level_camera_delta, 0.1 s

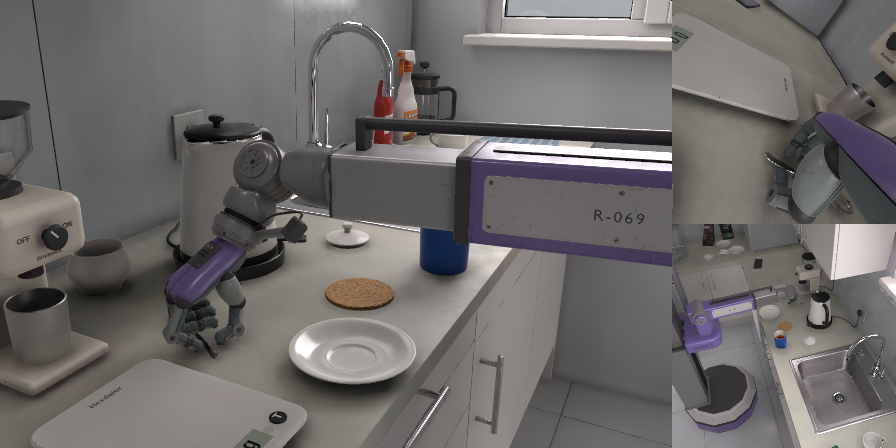R -156 407 697, 7 100 -4, -83 3 -56, 2, tips 18 32 104, 18 63 105, 6 36 87, -8 31 78, -18 33 71. Camera 407, 0 33 94, 100 0 0

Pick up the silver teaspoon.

R500504501500500500501t500500499i500500500m500500500r500500499l500500500
